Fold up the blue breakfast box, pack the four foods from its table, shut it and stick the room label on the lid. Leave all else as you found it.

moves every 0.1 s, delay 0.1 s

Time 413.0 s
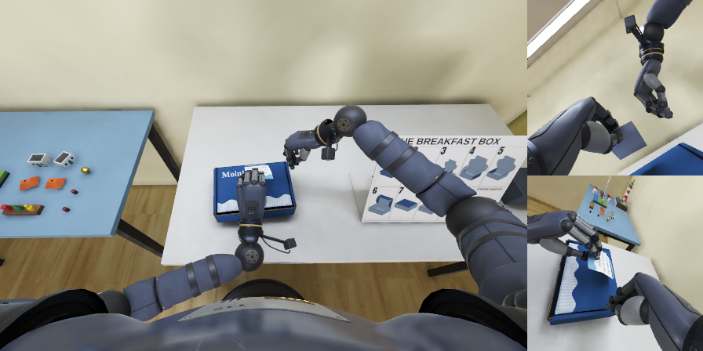C558 R525643349496599489410501543000t514552620i522547624m503549625r487551622l473553610e601600287 L499638336505538592498593462000t515460624i518450623m504449624r488449621l472449609e423628250 E500558

Rt506525484i497482491m502490495 L500505500500501500500
Ri498482491m501490495 L501509499500502500500
Rt506526483i497482490 L502512498500502500500
Rt505523485i497484491m500491495 L502514498
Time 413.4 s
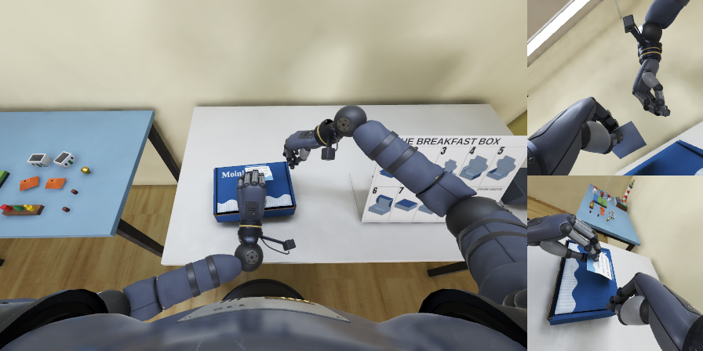C558 R525643349496599489410501543000t513553620i521547624m503550625r487551622l473553610e601600287 L499642336507538592497593462000t515460624i518450623m504449624r488449621l472449609e423628251 E500558

Rt505519489i498486493m501492496 L501513497500501500500
Rt506524485i497483491m501490495 L501512496
Rt506526483i497482490 L501511495
R497500499500499500500t506520489i498485493m502492496 L501511495
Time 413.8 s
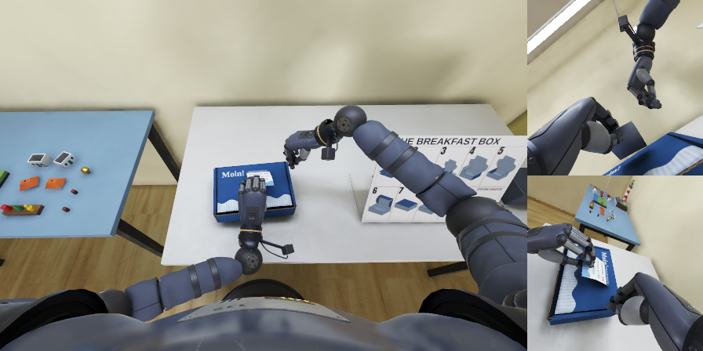C558 R525643349496599489410501543000t513554619i521547624m502549624r487551622l473553610e601600286 L500647334508538592497593462000t515460624i518450623m504449624r488449621l472449609e424629250 E500558

R484503499501492501500t506517490i498487493m503493496 L500511495499500500500
R470507500501485502500t506516491i498487494 L500510495
R463509500501483502500t506517490i498486493 L500510495498500500500
R462510499500482502500t506524484i497482490m501490494 L500510496497500500500
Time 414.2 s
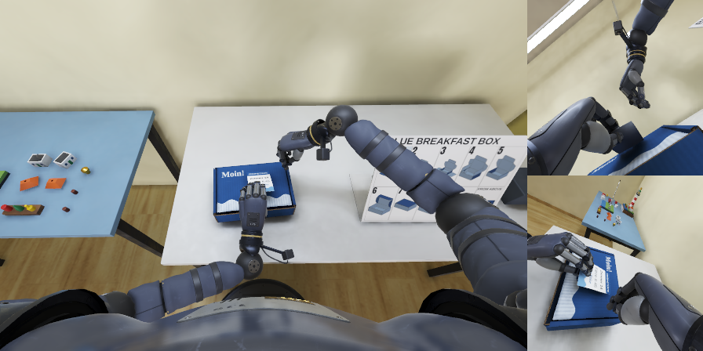C558 R516645349496599489404499529000t514555619i522548624m504550625r487551622l473553610e592602292 L500652332507539592497592461000t515460624i518450623m504449624r488449621l472449609e425629249 E500558

R463514497501482502500 L500509496497500500500
R467521495501484502500t506522485i497483491 L501507496498500500500
R476525495501489501500t507522486 L501504498
R486526495501493501500t507522485
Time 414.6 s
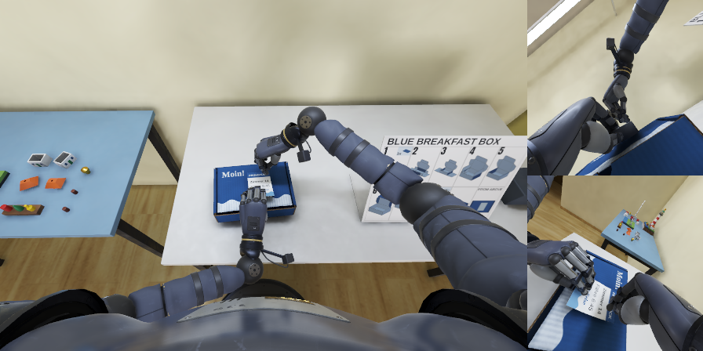C558 R500654348496599489400496503000t513556618i521546624m502549624r487551622l473553610e579604297 L500656330508542590497591458000t515460624i518450623m504449624r488449621l472449609e426629248 E500558

R494522497t507520487i498484492m503492496
R498515499500499500500t507519488i498485492
R501511499t507521486i498483491
Rt506524483i497482490m501492496
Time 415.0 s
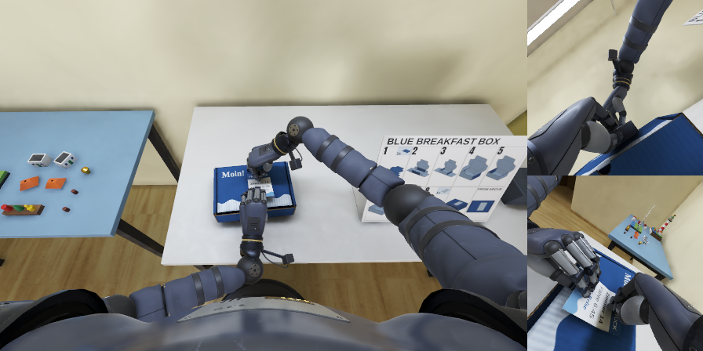C558 R498659348495599490400495499000t514556619i522546624m504547623r488549621l473553610e575605297 L500656331507542591497591458000t515460624i518450624m504449624r488449621l472449609e426629249 E500558

hold
hold
Rt507523485
hold
